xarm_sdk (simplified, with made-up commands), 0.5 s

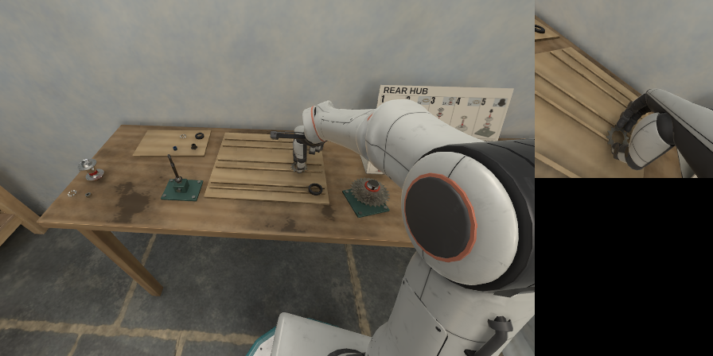R 640 219 40, 1 1 -100, 98 19 1, 35, tips 22 38 176, 33 92 177, 9 96 178, -14 60 82, -30 58 75. Base. Camera 19 177 604, 67 17 -73, 25 -97 0
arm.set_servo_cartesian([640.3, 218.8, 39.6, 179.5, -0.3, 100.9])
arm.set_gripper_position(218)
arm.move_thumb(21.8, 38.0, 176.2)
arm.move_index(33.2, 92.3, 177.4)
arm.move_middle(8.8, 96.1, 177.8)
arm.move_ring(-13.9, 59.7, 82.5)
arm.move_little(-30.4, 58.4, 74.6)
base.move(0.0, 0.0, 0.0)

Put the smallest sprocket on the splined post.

arm.set_servo_cartesian([640.2, 218.0, 51.9, 179.5, -0.3, 100.9])
arm.set_gripper_position(124)
arm.move_thumb(22.8, 55.6, 171.2)
arm.move_index(32.2, 84.7, 175.4)
arm.move_middle(8.8, 86.1, 173.9)
arm.move_ring(-14.1, 60.9, 80.1)
arm.move_little(-29.8, 58.8, 74.0)
base.move(0.0, -0.1, 0.0)
